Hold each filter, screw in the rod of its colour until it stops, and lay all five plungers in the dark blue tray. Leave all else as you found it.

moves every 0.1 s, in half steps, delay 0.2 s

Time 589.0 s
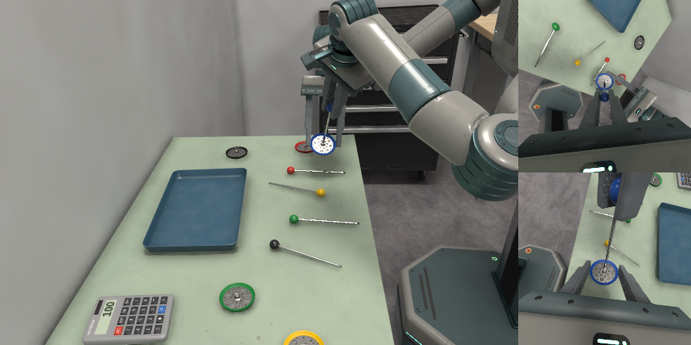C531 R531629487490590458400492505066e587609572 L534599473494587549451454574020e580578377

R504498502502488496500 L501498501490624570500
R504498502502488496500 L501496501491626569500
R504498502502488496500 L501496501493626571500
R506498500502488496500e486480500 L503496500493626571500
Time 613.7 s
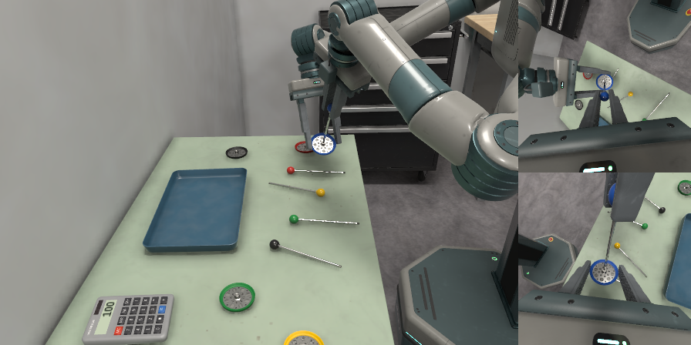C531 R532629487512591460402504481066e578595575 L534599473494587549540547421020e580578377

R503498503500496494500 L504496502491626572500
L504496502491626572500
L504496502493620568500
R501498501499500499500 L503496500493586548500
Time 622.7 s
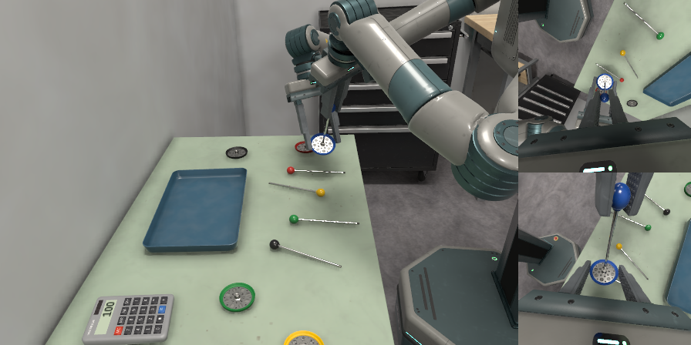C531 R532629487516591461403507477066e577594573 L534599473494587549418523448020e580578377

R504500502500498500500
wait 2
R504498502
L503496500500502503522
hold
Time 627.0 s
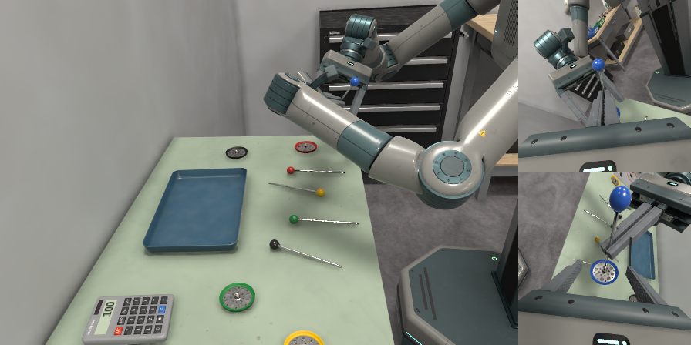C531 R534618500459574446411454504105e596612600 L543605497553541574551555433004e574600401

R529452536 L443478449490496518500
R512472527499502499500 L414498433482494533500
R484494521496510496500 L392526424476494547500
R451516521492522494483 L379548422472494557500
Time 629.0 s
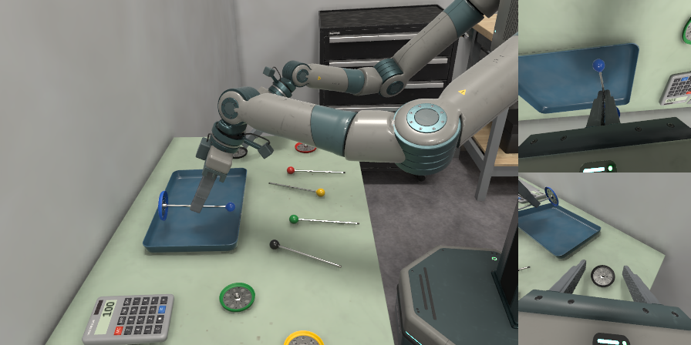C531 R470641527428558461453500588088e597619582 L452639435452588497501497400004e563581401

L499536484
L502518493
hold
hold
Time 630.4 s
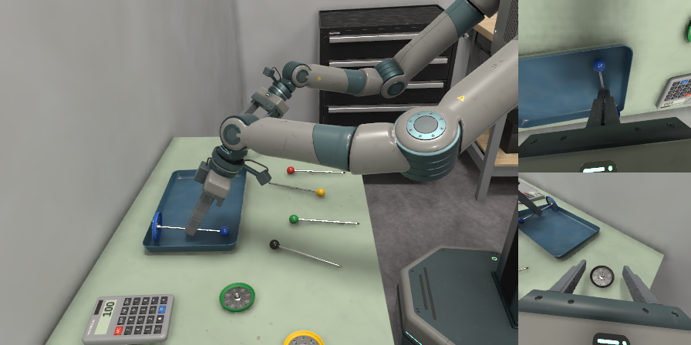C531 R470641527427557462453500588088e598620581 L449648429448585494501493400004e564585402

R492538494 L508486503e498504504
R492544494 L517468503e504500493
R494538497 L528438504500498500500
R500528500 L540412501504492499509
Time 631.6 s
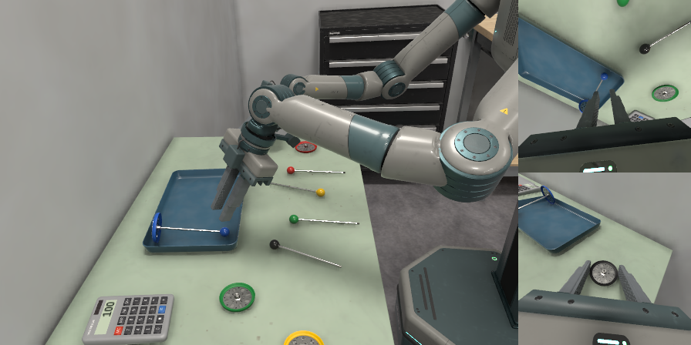C531 R468650525428557462453500588067e597620579 L471634424454589499559530425026e575585387

R501478501 L598516467563382482500
R506454500 L597516466561382480500e564536469
R523424492501492501500 L598516467559382477500e566536473
R547406480504482502500 L598516467556382477500e567536475
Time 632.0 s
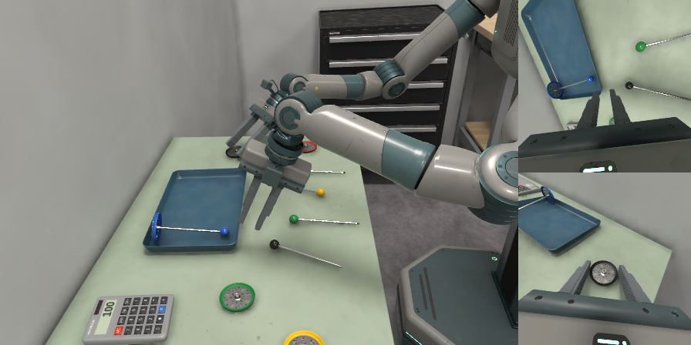C531 R468649525428557462453500588067e597620579 L487637419461592505592539493026e587591379

R583404462508466506500 L596514467552382476500e564532478
R613414448511454509500 L593514470547388474500e563532482
R635428438511446512500 L576510475539406477500
R643432433510442513500 L557508482527432482500
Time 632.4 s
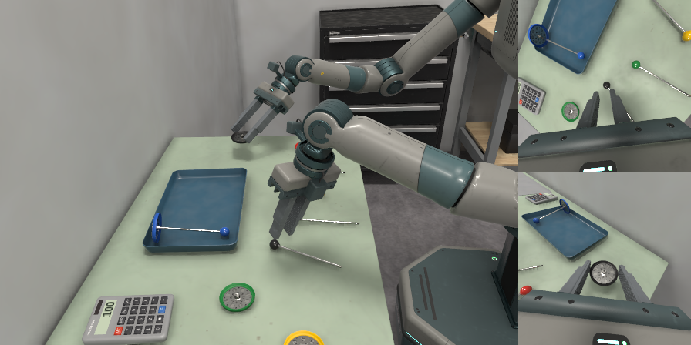C531 R476634522431557456444496583067e597619583 L503640413468594511575519563026e599597373

R646434430508440514500 L533504491514460489500
R647434432508440517500e516500548
R647434432505442520500
R649434433504442521500
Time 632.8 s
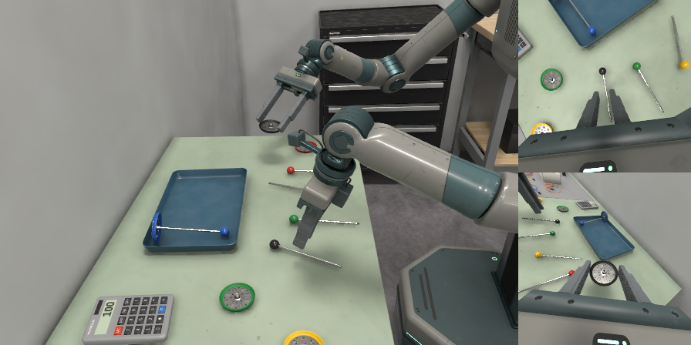C531 R499623511443556440422486560067e602621593 L512641410472595514546501589026e607600371

R647432434502442523500
R642434437501444521500 L503496500500500500500
R617446449498454518500
R587460464497466514500
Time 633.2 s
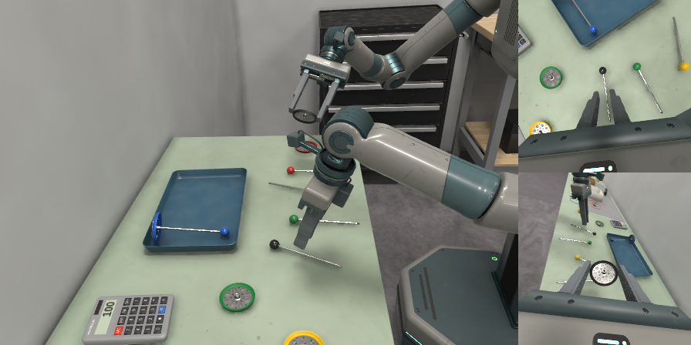C531 R523612499458551425409473532067e604620600 L512641410472595514545500589026e607601371

R551476479
R526486489498490504500
L503498503
hold
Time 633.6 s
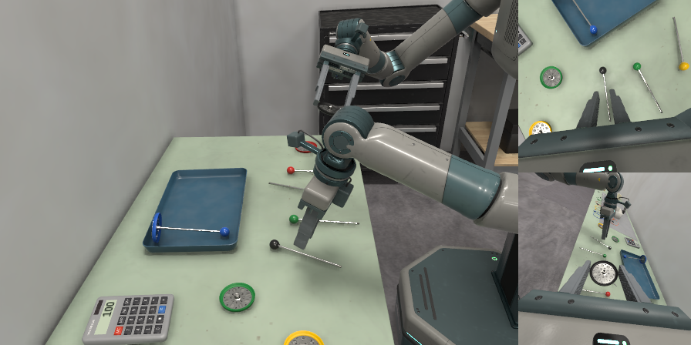C531 R537605493469548418407466516067e604619603 L512641410472595514545500589026e607600371

hold
R503498503
hold
hold
R503500503
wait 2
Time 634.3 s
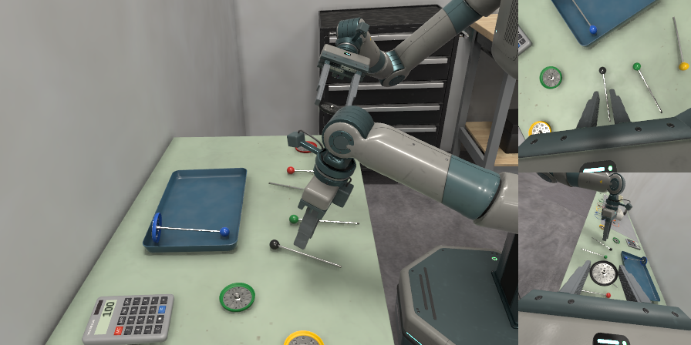C531 R537605493469548418407466515067e604619603 L512641410472595514545500589026e607601371

hold
L500512503
L501528504
L501546507500498500500
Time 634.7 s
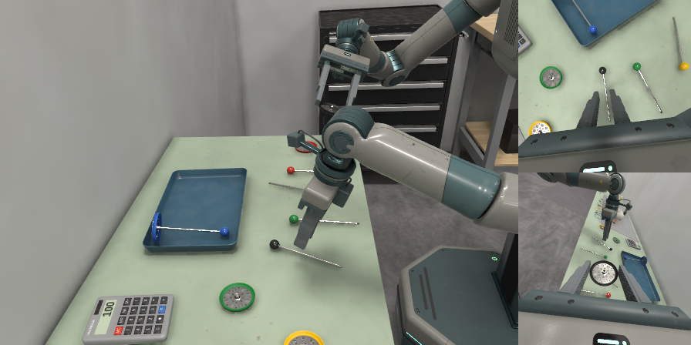C531 R537605493469548418407466515067e604619603 L512641410472595514545500589026e607601371

L500552508
L500546506
L500532503
L503516503
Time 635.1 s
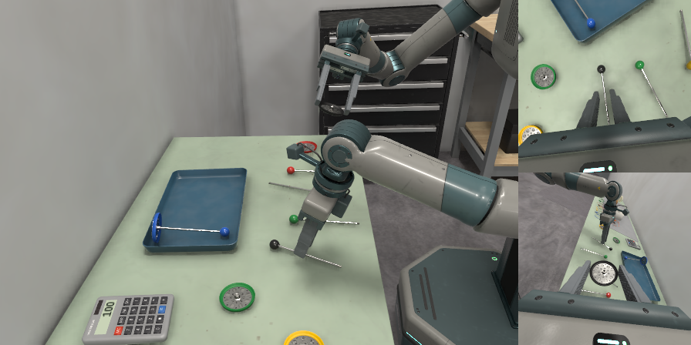C531 R537606493469548418407466515067e604619603 L511649411472595514545500589026e608603373

L503506503
hold
hold
L503500503500500500475
hold
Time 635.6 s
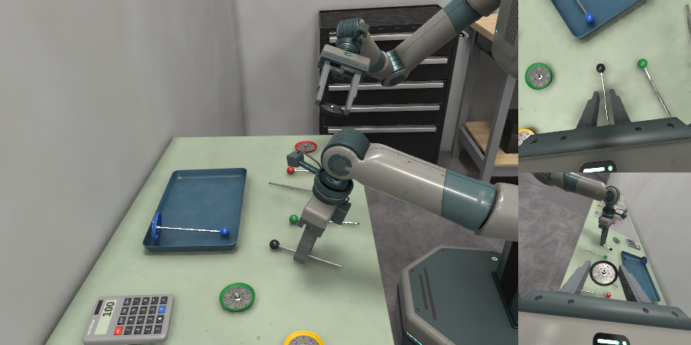C531 R537605493469548418407466515067e604619603 L511652411472595514545500590025e609605373

hold
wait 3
R503500500497500497500 L503480500
R503502500493498493500 L504458504501500501500
R501506499488496484500 L509424521507506507500e497486491
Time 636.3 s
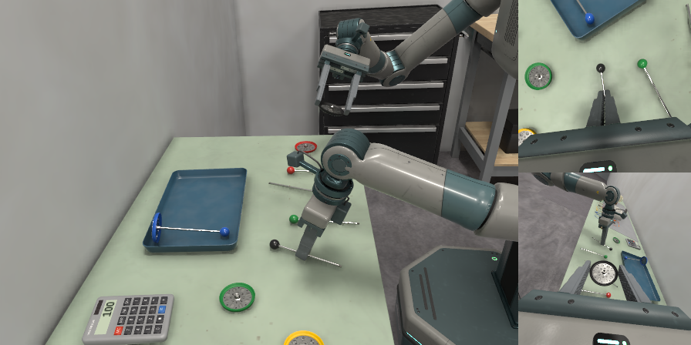C531 R537606493469548418407466515067e604619603 L511652411472595514545500590004e609605373

R501510499485494478500 L517404547515512513500
R500510497485494478500 L529398577526520525500
R501508499488496484500 L538402604536526535500
R500502500492498491500 L546406621540530542500e571540499
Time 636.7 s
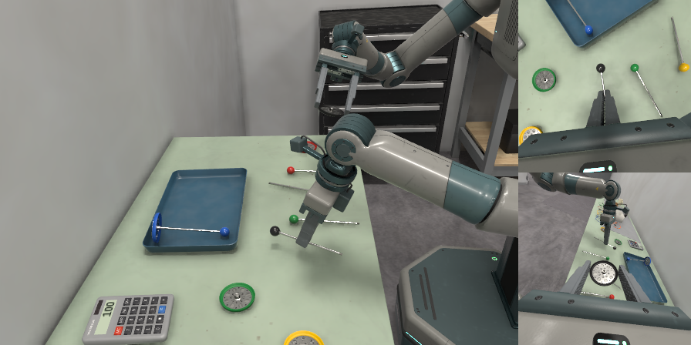C531 R537607493474545415405474515067e605620603 L512643414469594518547499588004e609603372

L549408630543532545500e573556516
L549406630543532548500
L549406630543530551500
L550406629541526552500
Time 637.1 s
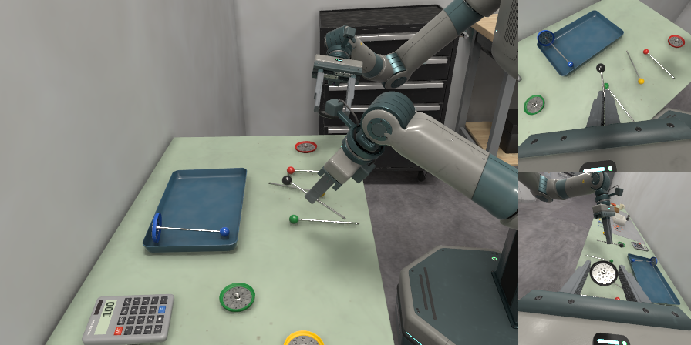C531 R537608493479542412403482514067e606621602 L519627432455579542561493579004e620607371

L552404627541524555500
L553402626540522556500
L553402623540522556500
L556402623541520558500
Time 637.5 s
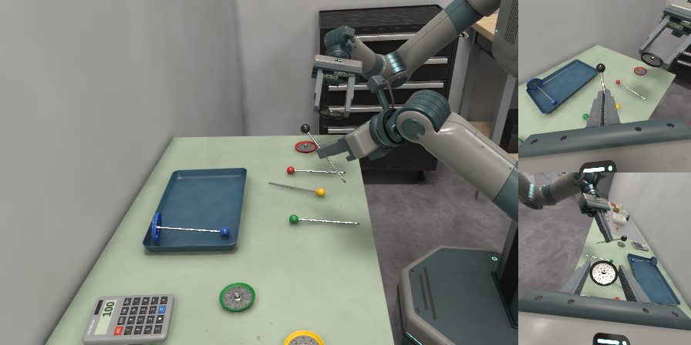C531 R537608493479542412403482514067e606621602 L527612454445552565575496566004e631619378

L555400622540516559500
L556400620540512559500
L556402617538510558500e532574627
L547418610535508552500e522562625
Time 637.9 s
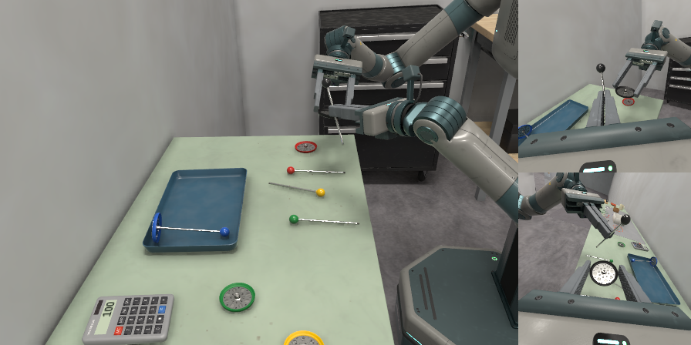C531 R537608493479542412403482514067e606621602 L536596474442516580581508558004e640632392

L531438600530506543500e510550615
L509474574519504529500e502532584
R503498500 L495506549510502516500
L489522524
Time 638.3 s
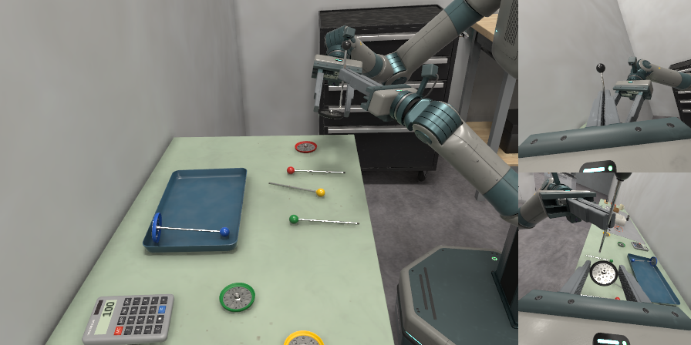C531 R537608493479542412403482514067e606621602 L543581493446482582579521557004e645643413

L493522510
L499512501
hold
L503500500500500500500
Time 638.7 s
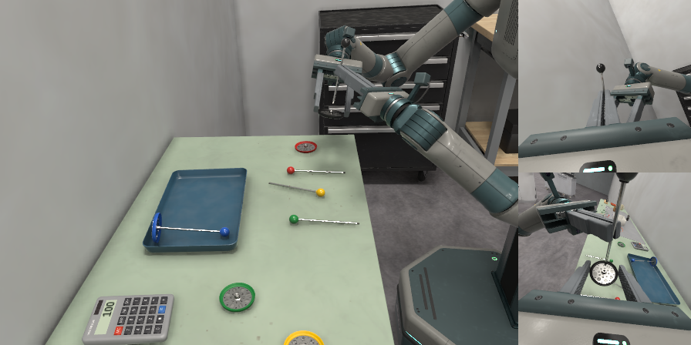C531 R537608493479542412403482514067e606621602 L542583499448475582578525557004e645645420

hold
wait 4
R501498499
hold
hold
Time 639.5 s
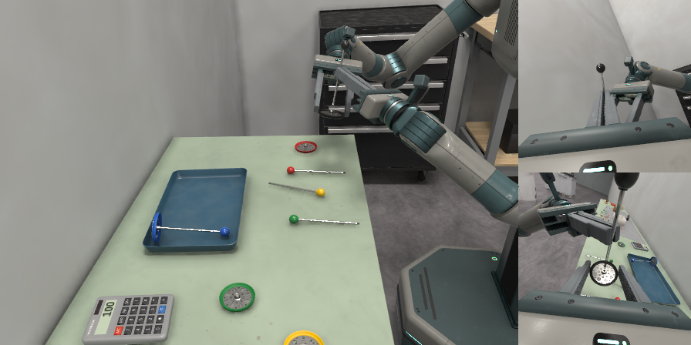C531 R537608493479542412403482514067e606621602 L542584499448475582578524557004e645645420

L501504501
L500512503
L499518501
L497518500
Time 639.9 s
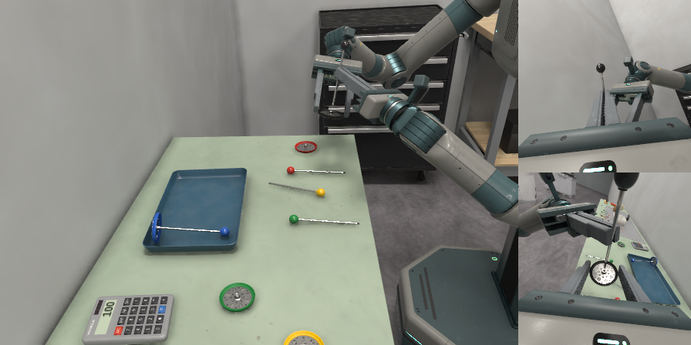C531 R537608492479542412403482514067e605621602 L542584499448475582578524557004e645645420

L497514500
L499512499
hold
L503504500500502500500
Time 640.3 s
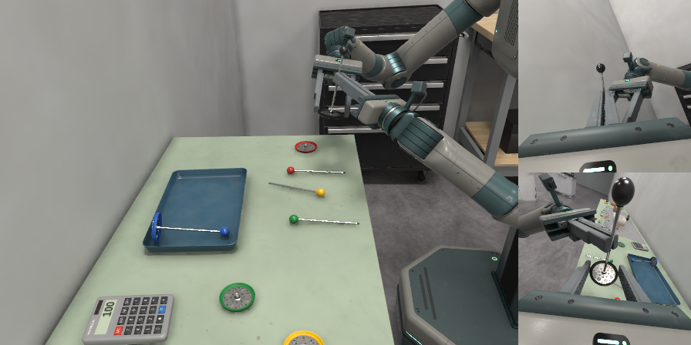C531 R537608492479542412403482514067e605621602 L541587499448475582578524557004e647646420

R503496500500500500500 L501500501497512497500
L503500503496524496500
L503500503490542493500
L503502503489554491500
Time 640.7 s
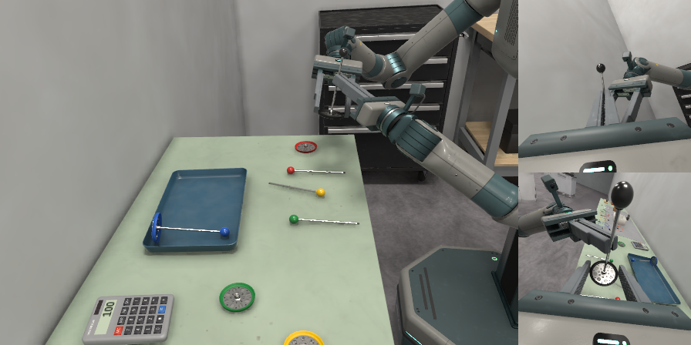C531 R537608492479542412403482514067e605621602 L541588499451475583580524555004e646645420

L503500503486562491500
L504500502486564491500
L504500502486564491500
L506500503486564491500
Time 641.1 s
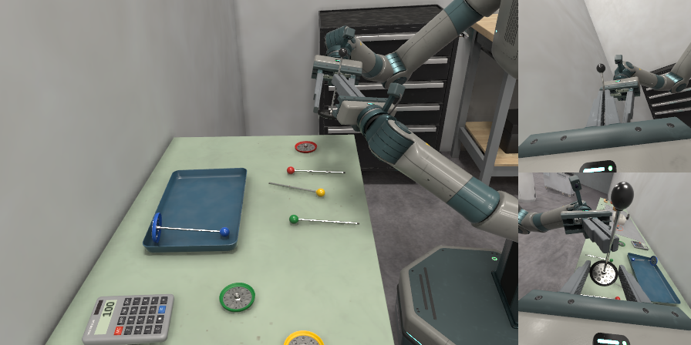C531 R537608492479543412403482515067e605621602 L541588499478482596594523526004e630640409

L506500503486564491500
L504500502486564491500
L504500502486564491500
L504500502486564491500
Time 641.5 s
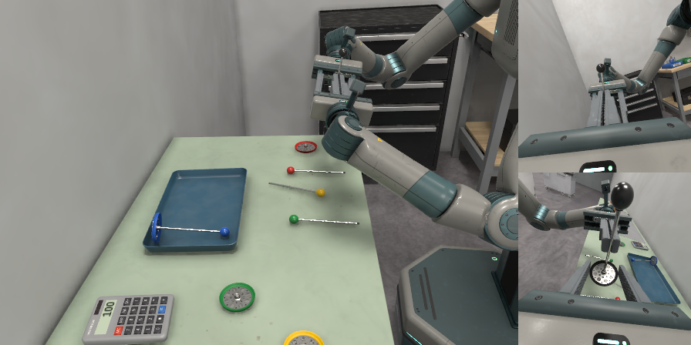C531 R537608492479543412403482515067e605621602 L541588499515490598598518487004e608630405

L504500502485564493500
L504500502485564493500
L504498502486556494500e399434560
L504498502490544496500e420438543
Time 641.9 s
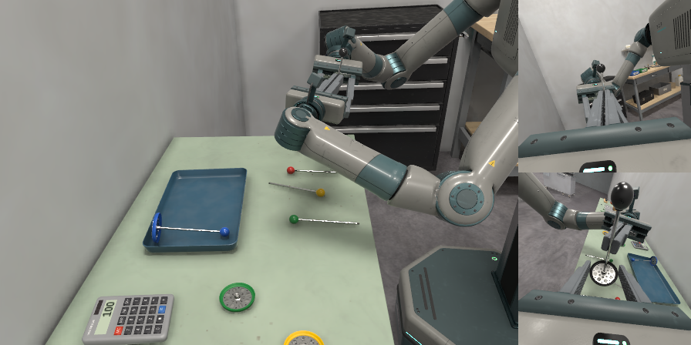C531 R537608492479543412403482515067e605621602 L542588499550495587587510451004e587620411

L504492502493526498500e447452517
L506488503e470466501
L506488503499504501500e485480495
hold
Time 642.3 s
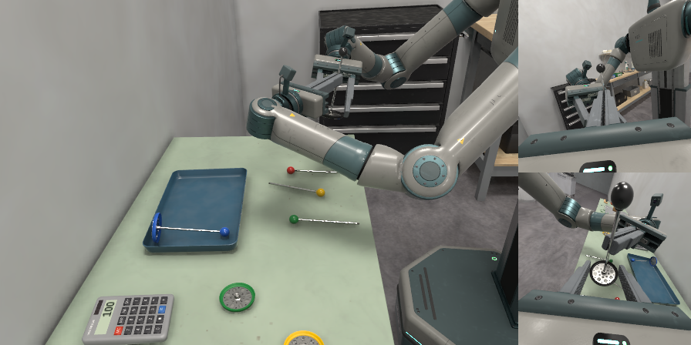C531 R537608492479542412403482514067e605621602 L542588499569497572572504431004e573610418

hold
hold
L501494501501500501536
hold
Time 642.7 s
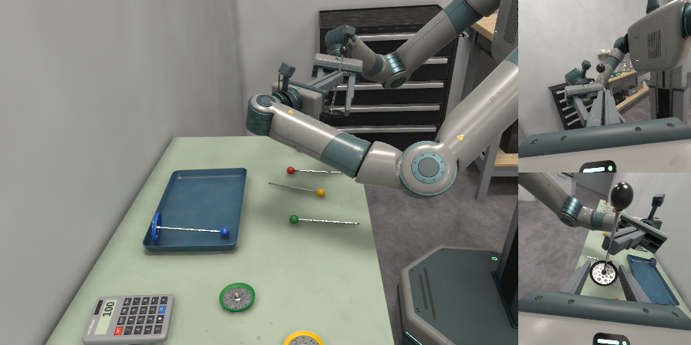C531 R537607492479542411403482514067e605621602 L542587499570498572572503430004e571607417

hold
L504500502
hold
R501502501504500499500 L501500501496496504500
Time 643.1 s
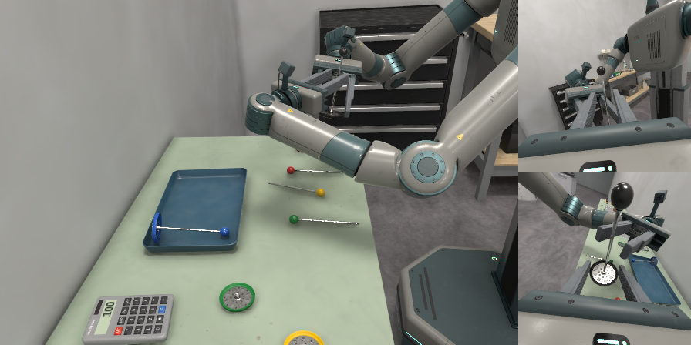C531 R537608492480542412403482514067e605621602 L542587499570498572572504430040e571607417

R501508501509502497500 L501500499490492512500
R501516501518504496500e480486491 L500500492482484528500
R500526500527506494500 L500502486475478540500
R500532500533508491500 L498504477469470549500
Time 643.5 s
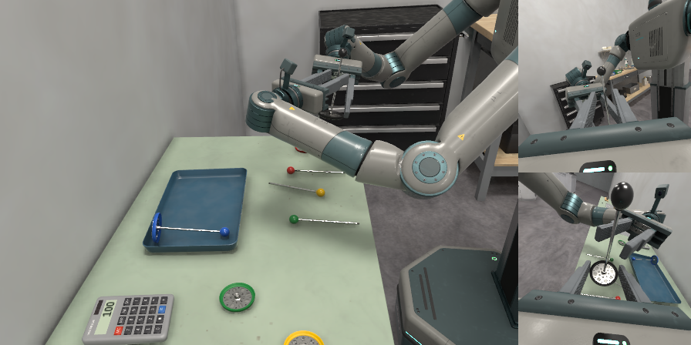C531 R537609492480545413403483514067e605620602 L542587499568503573573505432040e571607416

R499536501536508491500 L496508473463466549500
R497536503536508491500 L494512470459462547500
R496536504537508492500 L492514469457460541500
R497536506537508492500 L491516464454458536500
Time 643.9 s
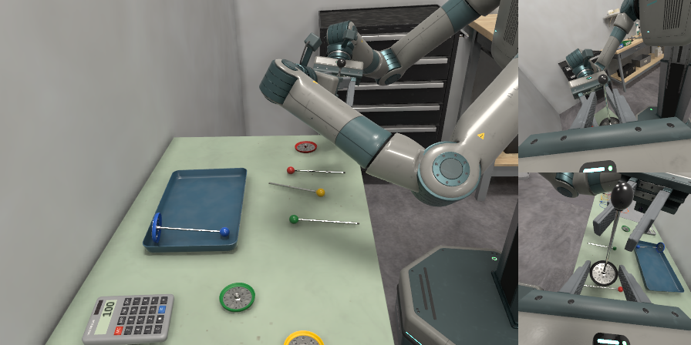C531 R536615492479561424402485515067e600616600 L541588495550533580581514443040e574601403

R498536504537508492500 L490520460454458530500
R498536504537508492500 L487522457451458524500
R498536504537510492500 L486526456449458519500
R497532506536508494500 L486528456447456509500
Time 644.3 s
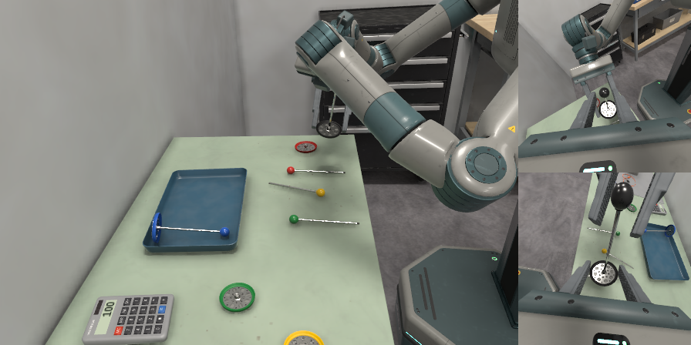C531 R535621492479577439402486516067e592610596 L539592489521562576590519460040e578593388

R498528504533508494500 L488528456451450497500
R498522504526506495500 L492522466462434475500
R500514503517504498500 L495514477477414456500
L499506490490396440500
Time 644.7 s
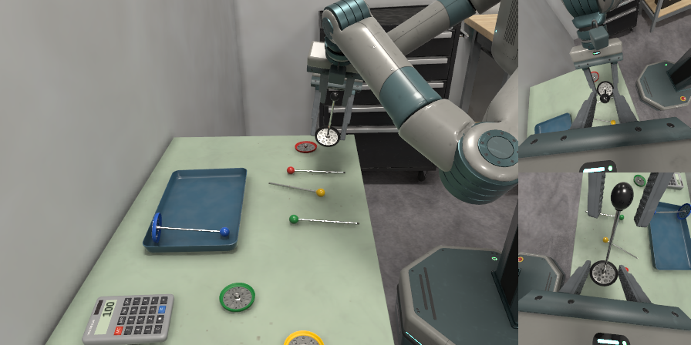C531 R535627493480588457403486518067e586605590 L536597481500582557597513480040e578584382

L502502496497386433500
R504498502 L503498500500380431500
L504498502503378431500
L503496503503378431500e497506506
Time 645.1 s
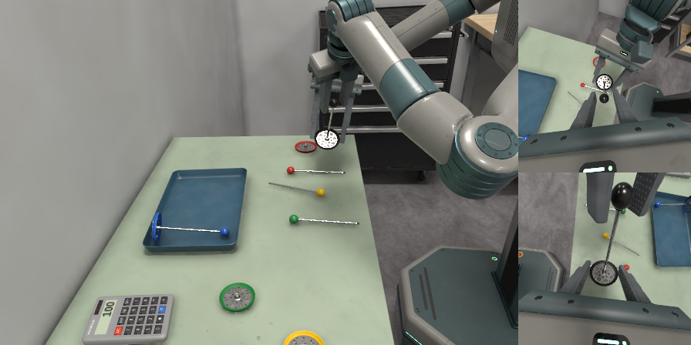C531 R534629493480590462403486519067e584603587 L536598479497586550590480538040e577581382

L503498503505378429500
L503498503505378429500
L501498501505378429500
L503498500503378431500
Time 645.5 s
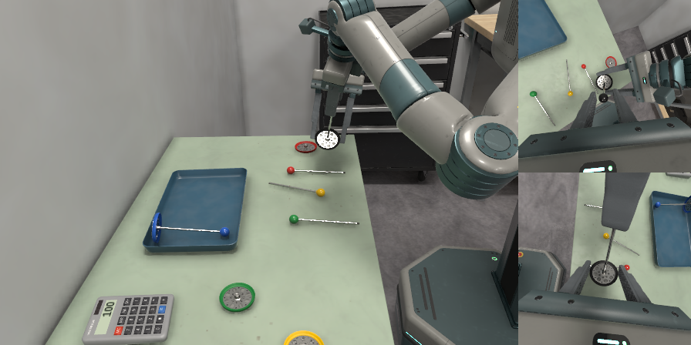C531 R534629493480590462403486519067e584603587 L536598479497586550530453583040e577581382

L503498500502378429500
L504498502502378429500
L503496503505378429500
L503496503505378429500
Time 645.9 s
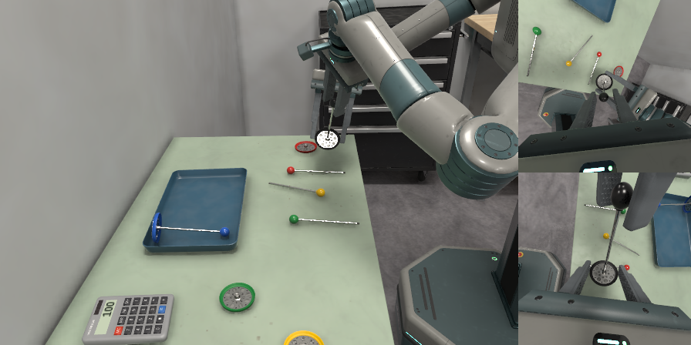C531 R534629493480590462403486519067e584603587 L536598479497587550450456575040e577581382

L501498501503380431500
L503498500502392438500
L503498503501416452500
L503498503501444469500
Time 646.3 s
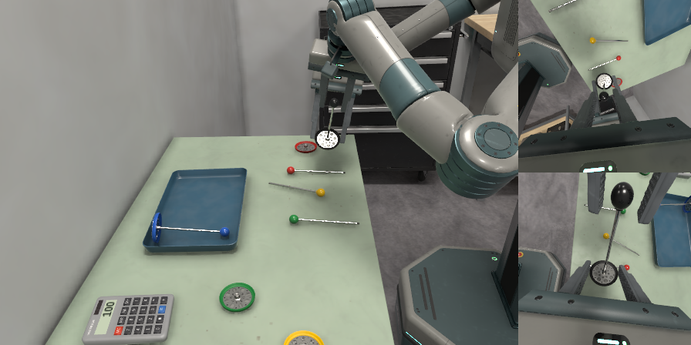C531 R534629493480590462403486519067e584603587 L536598479497587550403486519040e577581382

L503498503502472484500
hold
hold
hold
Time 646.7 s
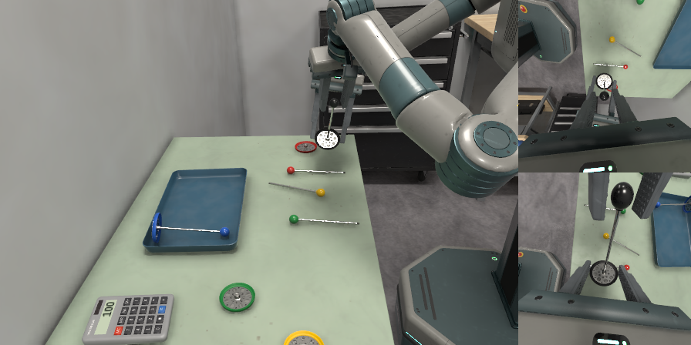C531 R534629493480590462403486519067e584603587 L536598479497587550401504487040e577580382

L503498500500500500460
hold
hold
hold
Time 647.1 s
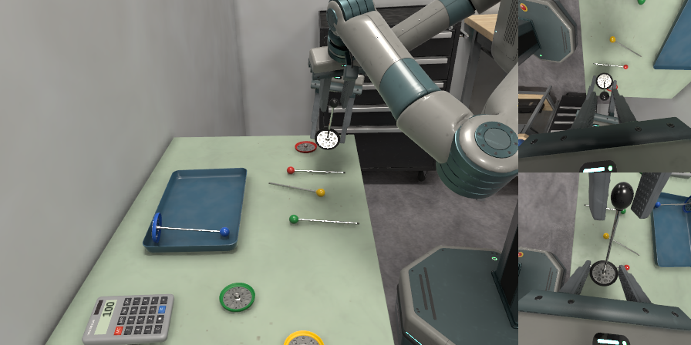C531 R534629493480590462403486519067e584603587 L536598479497587550401505487023e577580382

L503498503498518510500
R503498503499498499500 L503498503498556532500
R503498503500494497500 L503498503496594554500
R503498503502492496500 L503498503495616568500
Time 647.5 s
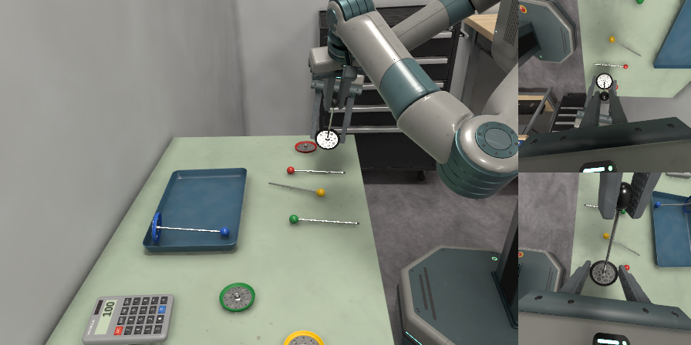C531 R534629493480590462403486519067e584603587 L536598479497587550400502491020e577580382

R503496500502490496500 L501498501497622572500
R506496500500488494500 L503498500497624572500
R506496500500488494500 L503496500497624572500
R504496502500488494500 L501496501495624573500
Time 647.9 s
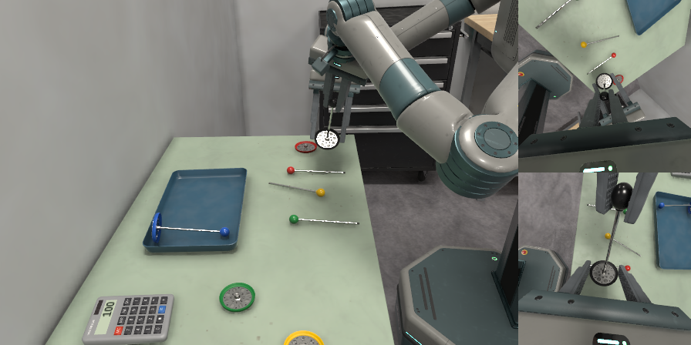C531 R534629493484591462402489515067e583602587 L536598479497587550421467553020e577580382

R504498502500488497500 L500496503495624573500
R504498502500488497500 L500498503495624573500
R504498502502488496500 L503498503497624572500
R504498502502488496500 L501496501497624572500
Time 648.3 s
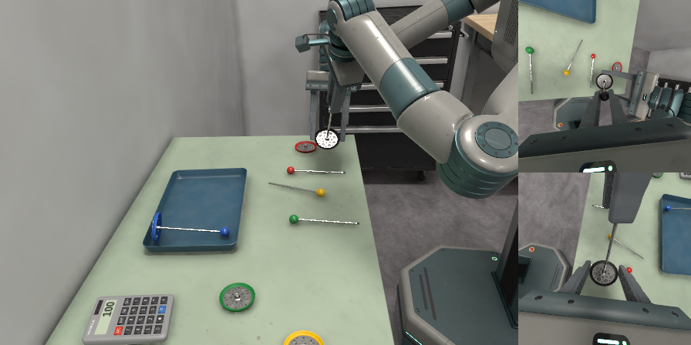C531 R535628493490591461401493509067e582600586 L536598479497587550494450586020e577580382

R504498502502488496500 L501496501497624572500
R506498500500488497500 L501498501497626572500e498510507
R504498502502488496500 L503498503497626572500
R504498502502488496500 L503496503497626572500
